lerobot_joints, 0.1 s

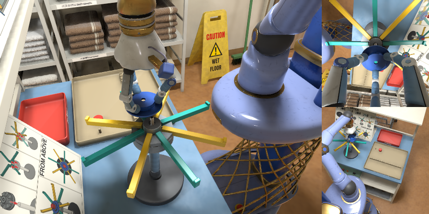R joints -71 39 -81 90 39 84 5, 487 146 262, 0 0 -100, 95 -30 0, 43, tips 0 -28 146, 26 15 146, -26 16 146. Torso joints 501. Base. Camera 574 536 585, -23 -72 -66, -95 32 -2
{"j1.pos": -70.9, "j2.pos": 39.2, "j3.pos": -81.1, "j4.pos": 90.2, "j5.pos": 38.8, "j6.pos": 84.3, "j7.pos": 5.2, "grip.pos": 31, "thumb_x.pos": 0.0, "thumb_y.pos": -28.2, "thumb_z.pos": 146.4, "index_x.pos": 26.4, "index_y.pos": 15.1, "index_z.pos": 146.3, "middle_x.pos": -26.3, "middle_y.pos": 15.5, "middle_z.pos": 146.0, "t1.pos": 500.6, "forward.pos": 0.0, "left.pos": 0.0, "turn_left.pos": 0.0}

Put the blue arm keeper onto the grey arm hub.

{"j1.pos": -71.5, "j2.pos": 39.3, "j3.pos": -81.1, "j4.pos": 90.3, "j5.pos": 38.9, "j6.pos": 84.1, "j7.pos": 5.8, "grip.pos": 20, "thumb_x.pos": 0.0, "thumb_y.pos": -19.1, "thumb_z.pos": 143.4, "index_x.pos": 14.3, "index_y.pos": 7.6, "index_z.pos": 141.8, "middle_x.pos": -15.1, "middle_y.pos": 8.1, "middle_z.pos": 141.5, "t1.pos": 500.7, "forward.pos": 0.0, "left.pos": 0.0, "turn_left.pos": 0.0}
